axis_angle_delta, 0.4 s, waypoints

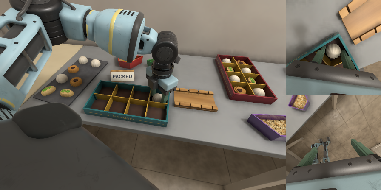R 397 -345 274, 0 0 -100, 0 -100 0, 110. L 503 192 22, 0 0 -100, -34 -94 0, 51. Base. Camera 194 46 405, 55 39 -74, 58 -81 0

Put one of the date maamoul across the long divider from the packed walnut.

right position: -0.1 0.0 0.0; rotation: -0.72 0.67 0.15 0.3
left position: 0.0 0.0 0.4; rotation: -0.65 -0.76 0.07 0.3; gripper: 6.0
base: 0.0 0.1 0.0
